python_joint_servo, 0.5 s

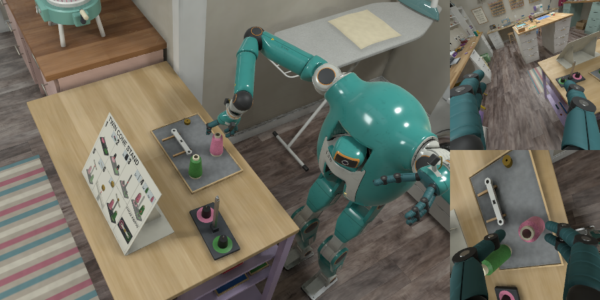R joints 62 92 -61 126 70 -87 -106, 383 -417 931, 15 -34 -93, -91 31 -27, 65, tips 0 -41 145, 12 41 147, -12 41 146. L joints 32 86 45 137 -89 87 -64, 355 298 1314, 90 -24 -38, -35 -89 -28, 126, tips 0 75 145, 12 -74 147, -12 -74 147. Torso joints 479. Base. Camera 1137 537 2207, -43 -51 -75, -81 58 7
right.servo_j([1.080, 1.601, -1.062, 2.203, 1.213, -1.523, -1.848])
right.gripper.move(0.065)
right.move_thumb(0.000, -0.041, 0.145)
right.move_index(0.012, 0.041, 0.147)
right.move_middle(-0.012, 0.041, 0.146)
left.servo_j([0.563, 1.509, 0.778, 2.399, -1.556, 1.514, -1.117])
left.gripper.move(0.126)
left.move_thumb(0.000, 0.075, 0.145)
left.move_index(0.012, -0.074, 0.147)
left.move_middle(-0.012, -0.074, 0.147)
torso.move(0.479)
base.move(0.000, 0.000, 0.000)

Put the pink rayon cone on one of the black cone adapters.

right.servo_j([1.022, 1.547, -1.099, 2.179, 1.124, -1.481, -1.814])
right.gripper.move(0.057)
right.move_thumb(0.000, -0.039, 0.145)
right.move_index(0.012, 0.037, 0.147)
right.move_middle(-0.012, 0.037, 0.146)
